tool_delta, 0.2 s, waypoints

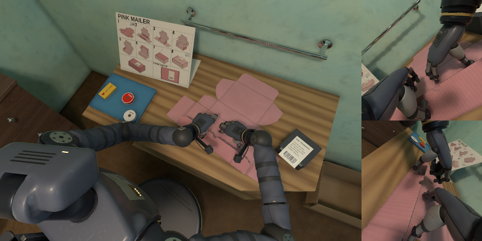R 114 932 332, 2 100 8, -71 -5 70, 96, tips 16 -15 120, 21 106 124, 4 108 125, -13 107 122, -28 104 102. L 19 898 373, 13 98 16, -61 20 -76, 30, tips 16 -15 107, 16 -78 107, 6 -43 74, -10 -40 66, -21 -39 60. Base. Camera 945, -11 90 42, 99 12 0

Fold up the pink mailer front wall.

R505495516504502499500t501498500i500500500m504495501 L505519486500500500499t500499500i500500500m500500500r500500500l500500500 B500500500
